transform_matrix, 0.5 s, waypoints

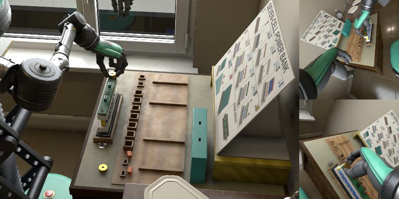R 387 116 923, 6 -4 -100, 90 43 3, 16, tips 15 29 125, 24 60 125, 7 60 125, -10 43 56, -22 41 51. L 373 354 1020, 0 0 -100, -62 78 0, 28, tips 15 -25 125, 24 -68 126, 6 -69 126, -10 -40 66, -22 -39 60. Base. Camera 626 -1024 1714, -8 79 -61, 99 11 0
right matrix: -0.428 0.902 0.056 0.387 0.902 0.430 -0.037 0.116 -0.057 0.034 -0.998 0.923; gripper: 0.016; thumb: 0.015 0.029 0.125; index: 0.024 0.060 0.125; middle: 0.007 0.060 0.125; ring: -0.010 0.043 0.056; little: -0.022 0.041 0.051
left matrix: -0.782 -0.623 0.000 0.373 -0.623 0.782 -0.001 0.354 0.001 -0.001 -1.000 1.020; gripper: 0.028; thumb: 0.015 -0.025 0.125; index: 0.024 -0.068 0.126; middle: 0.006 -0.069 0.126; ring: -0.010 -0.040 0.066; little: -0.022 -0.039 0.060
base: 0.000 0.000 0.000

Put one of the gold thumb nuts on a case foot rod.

right matrix: -0.428 0.902 0.056 0.388 0.902 0.430 -0.036 0.111 -0.057 0.035 -0.998 0.944; gripper: 0.023; thumb: 0.015 0.025 0.125; index: 0.025 0.064 0.126; middle: 0.007 0.065 0.126; ring: -0.011 0.042 0.056; little: -0.021 0.041 0.052
left matrix: -0.749 -0.662 0.011 0.378 -0.663 0.749 -0.015 0.256 0.001 -0.019 -1.000 0.989; gripper: 0.032; thumb: 0.015 -0.023 0.125; index: 0.024 -0.070 0.126; middle: 0.006 -0.070 0.126; little: -0.021 -0.039 0.059
